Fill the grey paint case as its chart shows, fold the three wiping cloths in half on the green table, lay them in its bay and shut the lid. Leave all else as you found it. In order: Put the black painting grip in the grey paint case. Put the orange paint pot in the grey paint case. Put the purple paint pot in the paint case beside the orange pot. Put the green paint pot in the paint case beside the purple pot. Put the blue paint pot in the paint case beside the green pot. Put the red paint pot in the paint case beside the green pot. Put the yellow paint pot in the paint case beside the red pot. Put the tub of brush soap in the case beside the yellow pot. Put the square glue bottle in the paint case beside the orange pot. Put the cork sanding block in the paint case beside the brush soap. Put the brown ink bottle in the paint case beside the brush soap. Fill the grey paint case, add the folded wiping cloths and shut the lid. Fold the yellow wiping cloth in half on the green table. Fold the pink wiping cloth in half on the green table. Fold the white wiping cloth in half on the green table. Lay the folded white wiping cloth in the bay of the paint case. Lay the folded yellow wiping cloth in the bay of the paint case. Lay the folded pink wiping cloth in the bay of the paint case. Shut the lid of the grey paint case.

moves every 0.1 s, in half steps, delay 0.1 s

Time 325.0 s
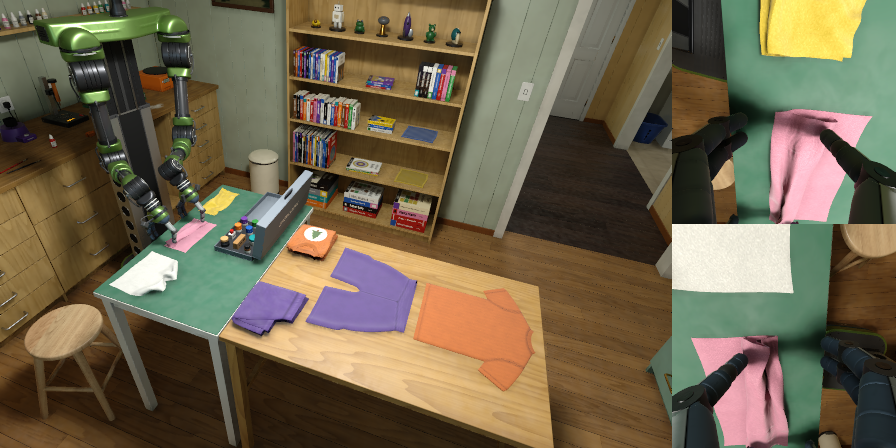C536 R336773578501600500405501530080t500451645i512548647m488548647e264725650 L354773618501600500594499467080t500549646i512452646m488452647e325718710

R490498506501500507500 L490498506503500508500
R491496505501500507500 L493498505
R491496505503500508500 L493498505502500505500
L493498505502500505500
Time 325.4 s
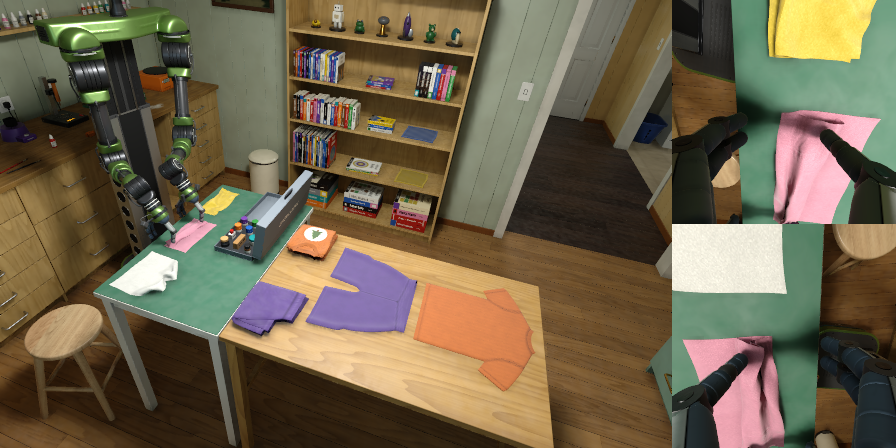C536 R334773578497600501405497530080t500451645i512548647m488548647e265725650 L353773618497600501594504467080t500549646i512452646m488452647e325718709

R494498504502500505500 L494498504502500505500
hold
R496498503 L496498503
hold
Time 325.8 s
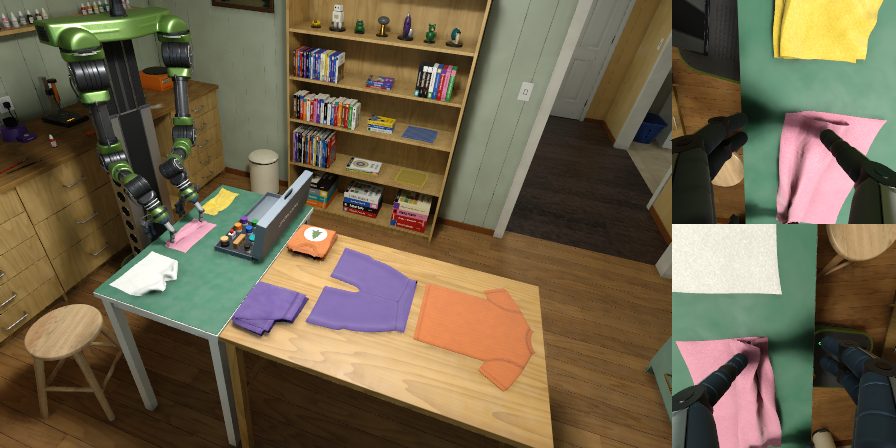C536 R333773579494600502405494530080t500451645i512548647m488548647e265725649 L352773619494600502594506467080t500549646i512452646m488452647e325718709

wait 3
R500498500 L498500504
R501498498 L497502505
R502500496 L496504505
R502500496 L493504505
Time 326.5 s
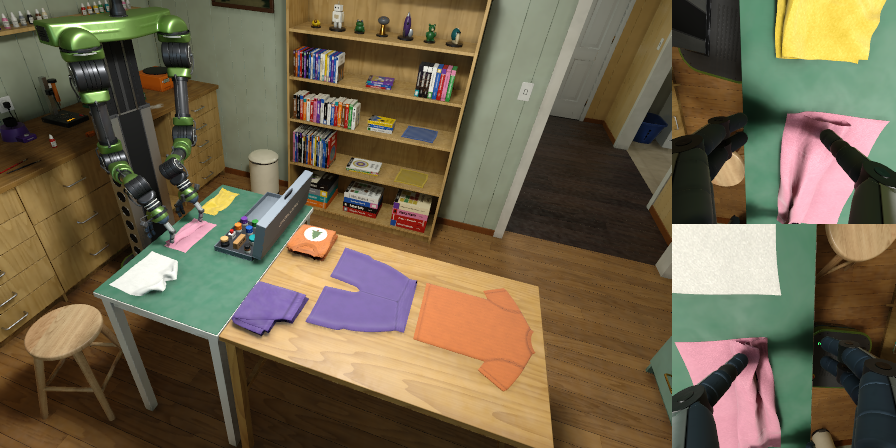C536 R333773578494600502405493530080t500451645i512548647m488548647e265725649 L351773619494600502594507467080t500549646i512452646m488452647e325718709

R503500495 L493506505
R503500495 L492506507
R503500495 L492506507
L493506505
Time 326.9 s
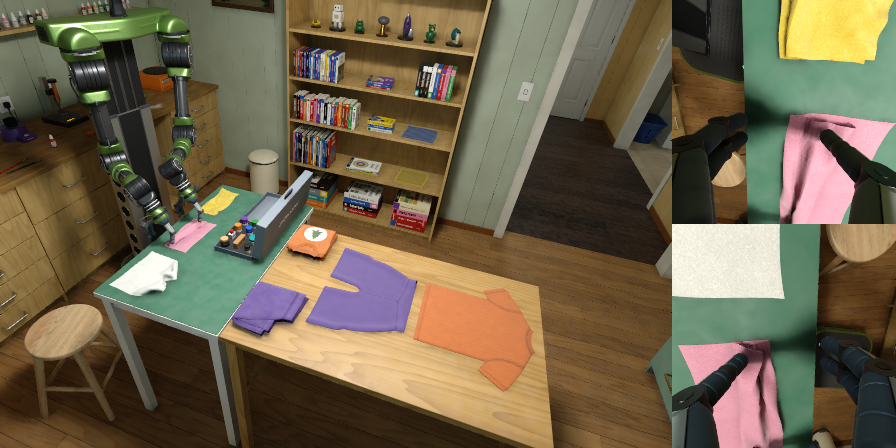C536 R334773577494600502405493530080t500451645i512548647m488548647e266725648 L350774620494600502594507467080t500549646i512452646m488452647e325718710

R501502498 L493506505
L494506504
L493506505
L491504505
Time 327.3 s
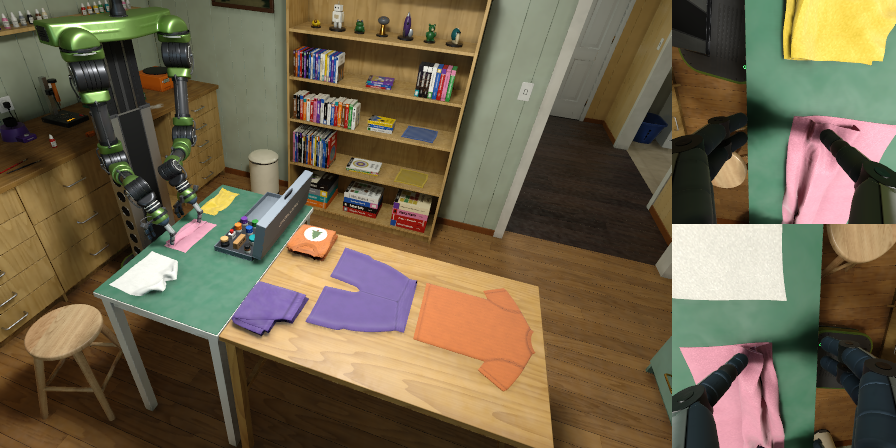C536 R334774576494600502405493530080t500451645i512548647m488548647e267725648 L349775620494600502594507467080t500549646i512452646m488452647e325718710

R499500502 L490502506
L488502507
L486502506
L485500508
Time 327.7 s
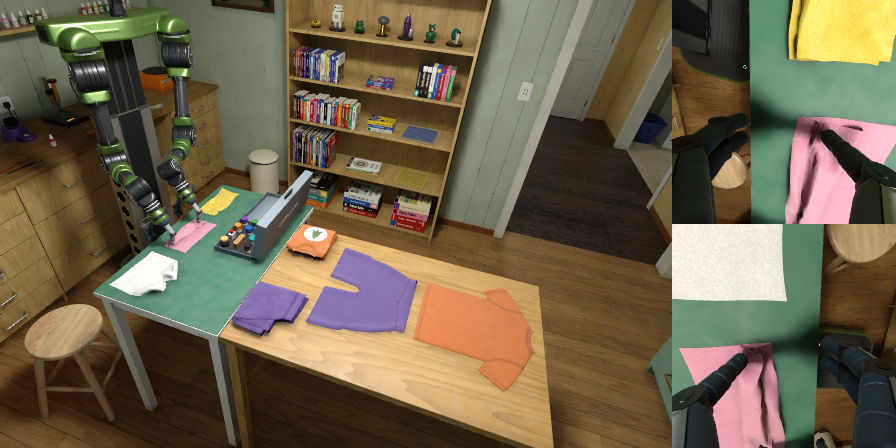C536 R334774576494600502405493530080t500451645i512548647m488548647e267725648 L348776621494600502594506467081t500550645i512452646m488452647e324718711

L485500508
L485500508t500498500
L485500508
L485500508
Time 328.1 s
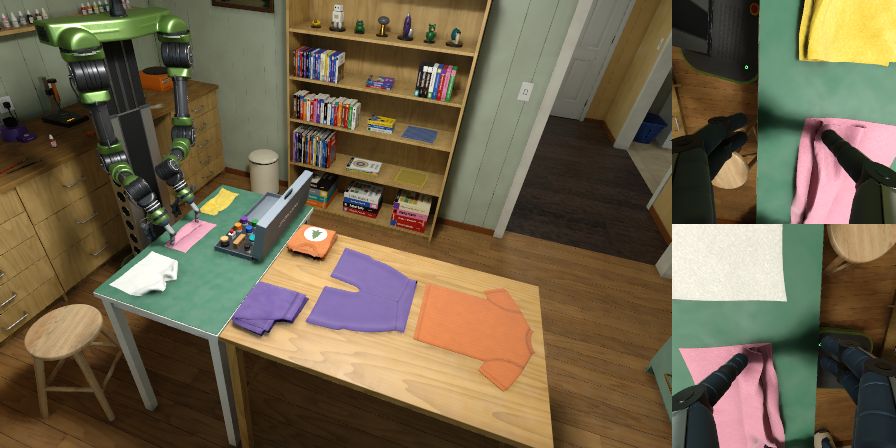C536 R334774576494600502405493530080t500451645i512548647m488548647e267725648 L346776621494600502594506467081t500550645i512452646m488452647e323719712

L488500507t500498500
L488500505
R499500502
hold
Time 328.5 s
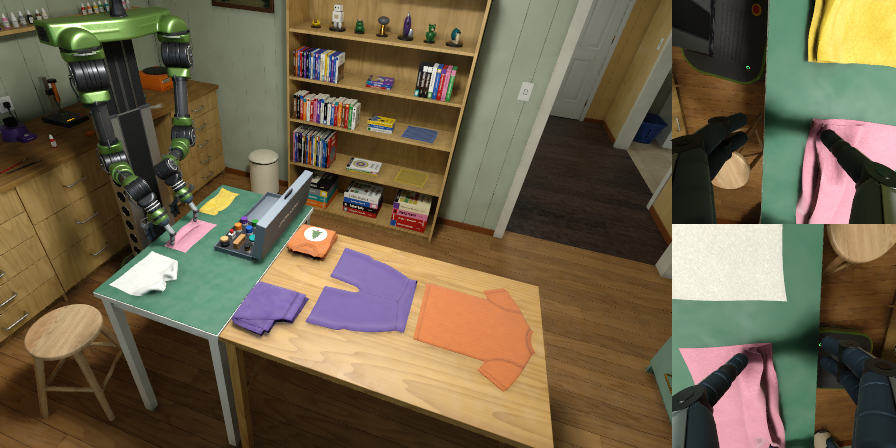C536 R334774576494600502405493530080t500451645i512548647m488548647e267725648 L344776622494600502594506467080t500549645i512452646m488452647e323719713

hold
Lt500498501
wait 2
L499498502
R502498501 L501494503t500498500
L502490501
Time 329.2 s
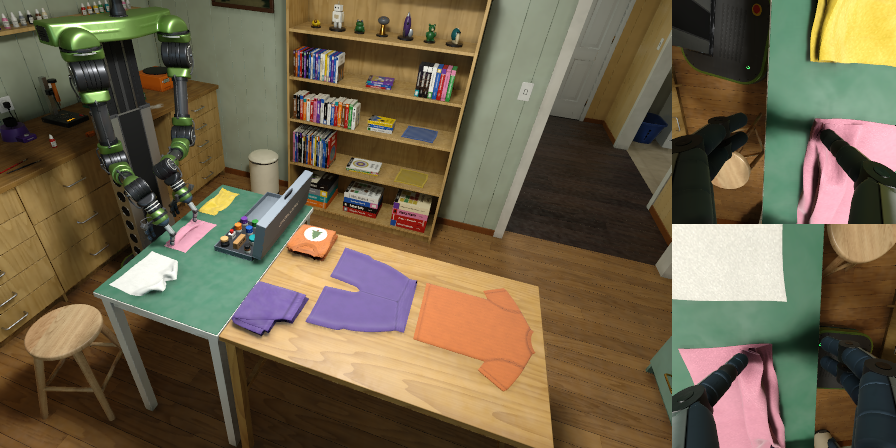C536 R334774576494600502405493530080t500451645i512548647m488548647e267725648 L344776622494600502594506467080t500549646i512452646m488452647e323719713

L506488501
R502500501 L512486499t500501500
L516488499
R504500502 L523492498
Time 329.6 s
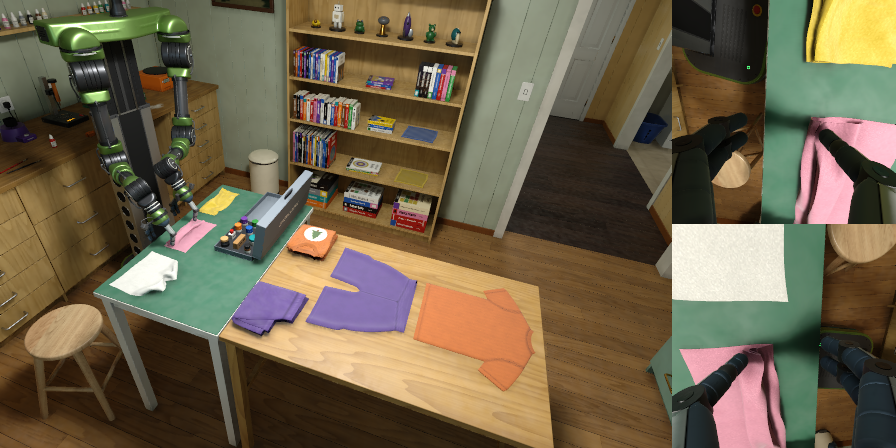C536 R334774576494600502405493530080t500451645i512548647m488548647e267725647 L345774622494600502594507467079t500548646i512452646m488452647e323719712

L529496496
L531498495
R501500503 L531500495
L524502496
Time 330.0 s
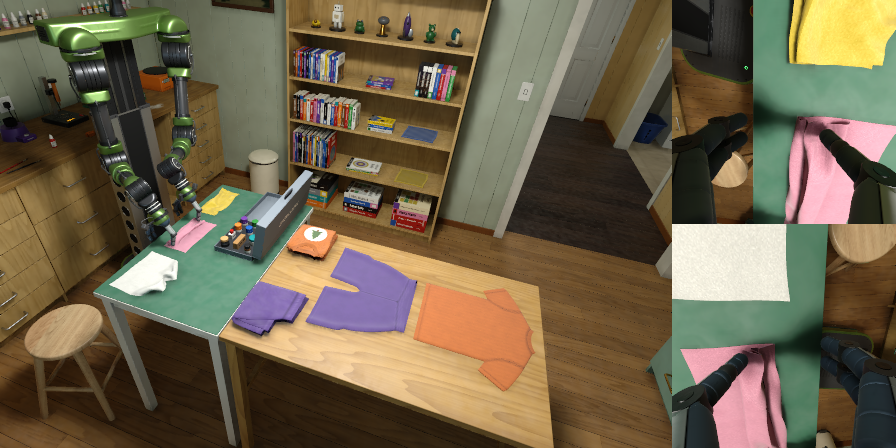C536 R335775576494600502405493530080t500451645i512548647m488548647e267725647 L348774621494600502594507467079t500549646i512452646m488452647e324719711

R501502503 L520504496
R499502502 L512504499
R499504502 L506506501
R499504502 L504508502
